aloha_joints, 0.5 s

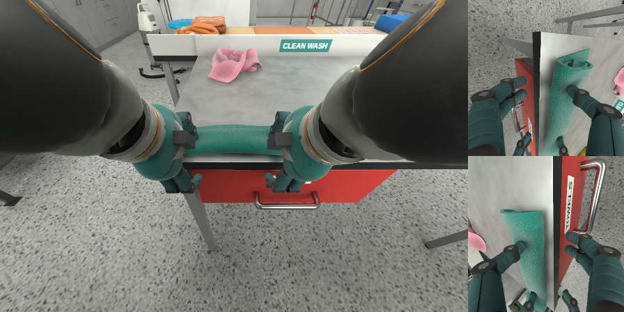R joints 99 35 -122 126 26 -67 -42, 393 -77 808, 56 10 -82, -83 0 -56, 62, tips 0 -40 146, 12 39 147, -12 38 147. L joints 98 37 -121 126 27 -65 -44, 391 79 807, 54 -10 -84, 84 0 54, 63, tips 0 42 146, 12 -38 147, -12 -38 146. Torso joints 482. Base. Head 0 48. Camera 187 0 1036, 67 0 -74, 0 -100 0
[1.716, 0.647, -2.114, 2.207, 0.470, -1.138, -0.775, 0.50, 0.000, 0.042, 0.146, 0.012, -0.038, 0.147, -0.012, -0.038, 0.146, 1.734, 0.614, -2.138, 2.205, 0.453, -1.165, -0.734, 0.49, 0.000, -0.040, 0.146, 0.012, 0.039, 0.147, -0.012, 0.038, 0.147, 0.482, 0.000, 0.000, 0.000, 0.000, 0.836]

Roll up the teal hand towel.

[1.648, 0.573, -2.151, 2.271, 0.303, -1.375, -0.660, 0.23, 0.000, 0.031, 0.146, 0.012, -0.016, 0.147, -0.012, -0.016, 0.147, 1.660, 0.544, -2.167, 2.266, 0.296, -1.399, -0.636, 0.21, 0.000, -0.027, 0.146, 0.012, 0.016, 0.147, -0.012, 0.016, 0.147, 0.483, 0.000, 0.000, 0.000, -0.001, 0.836]
